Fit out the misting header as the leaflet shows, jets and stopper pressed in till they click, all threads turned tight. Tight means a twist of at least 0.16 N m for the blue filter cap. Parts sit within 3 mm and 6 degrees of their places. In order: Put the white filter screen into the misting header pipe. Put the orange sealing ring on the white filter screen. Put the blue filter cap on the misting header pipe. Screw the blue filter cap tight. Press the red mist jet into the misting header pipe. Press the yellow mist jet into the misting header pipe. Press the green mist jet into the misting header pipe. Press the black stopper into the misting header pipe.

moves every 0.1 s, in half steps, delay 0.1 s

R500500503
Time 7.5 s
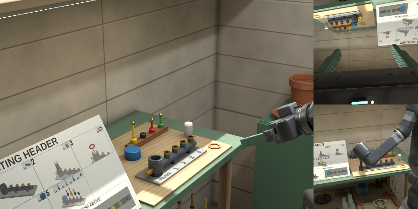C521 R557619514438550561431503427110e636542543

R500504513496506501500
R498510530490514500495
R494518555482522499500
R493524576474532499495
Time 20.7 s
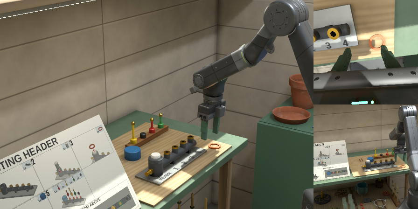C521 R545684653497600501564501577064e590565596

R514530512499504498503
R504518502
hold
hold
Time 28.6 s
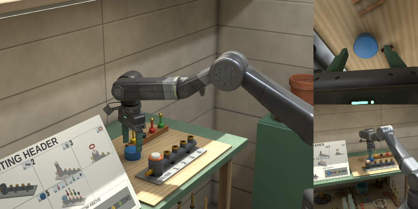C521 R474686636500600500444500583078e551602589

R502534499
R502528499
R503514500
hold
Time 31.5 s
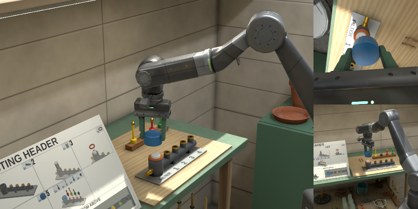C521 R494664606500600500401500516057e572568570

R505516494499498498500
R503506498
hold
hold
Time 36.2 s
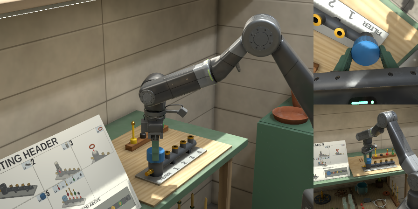C521 R495678603499600500502500400057e568571570

hold
R504500499502498499513
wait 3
R502498499500492500500
R502498499500454500500
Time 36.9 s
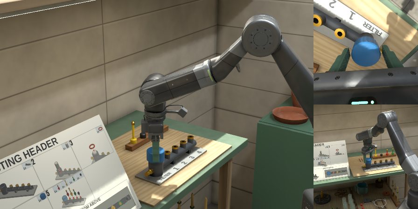C521 R495678603500600500502500400070e568572570

R503498500502412499500
R503498498502392499500
R503498498500390500500
R502498499500390500500
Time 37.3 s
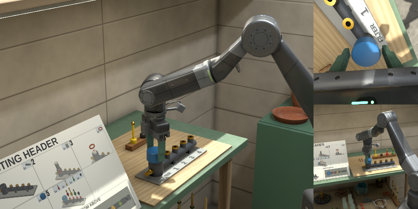C521 R495678603500600501554500416070e568572570

R502498499500390500500
R502498499500390500500
R502498499500390500500
R502498499502390499500
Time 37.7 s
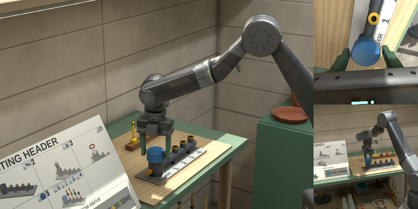C521 R495678603500600500598500482070e568572570

R502498499502390499500
R503498498500390500500
R503498498500390500500
R502498499500390500500
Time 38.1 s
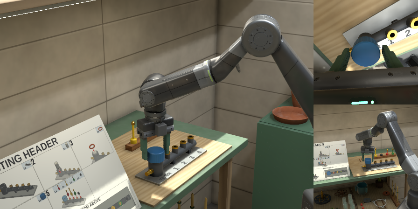C521 R495678603500600500580500560070e568572570

R502498499502390499500
R503498500502390499500
R503498498500390500500
R502498499500390500500
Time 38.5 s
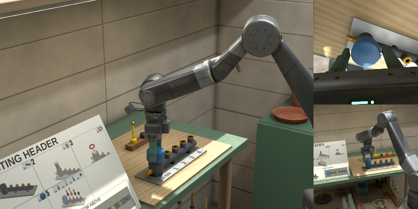C521 R495678603500600501509499600070e568572570

R502498499502390499500
R502498499502390499500
R503498498500390500500
R503498498500390500500
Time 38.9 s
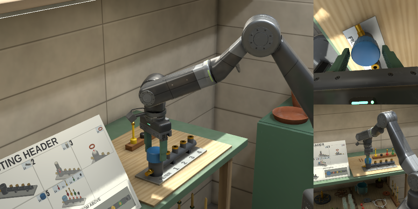C521 R495678603500600501433500574070e568572570

R502498499500390500500
R502498499502388499500
R503498500502388499500
R503498498500390500500
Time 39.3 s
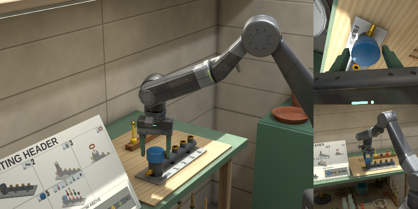C521 R495678603500600500400500500070e568572570

R502498499500390500500
R502498499500390500500
R502498499500398500500
R502498499500436500500
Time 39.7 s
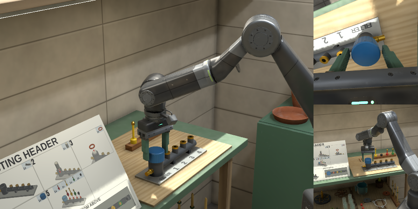C521 R495678603500600500432500427070e568572570

hold
hold
R503498498501500502483
hold
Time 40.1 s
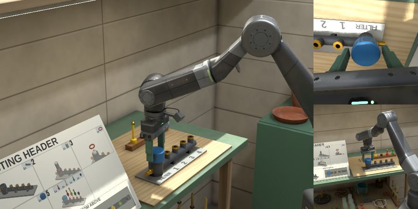C521 R495678603500600500455500410070e568572570

R503498498500500500500
hold
hold
hold
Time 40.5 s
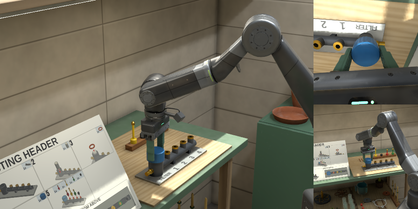C521 R495678603500600501456500410058e568572570

R502498499500508500500
R502498499500546500494
R502498499500586500500
R502498499500606500500
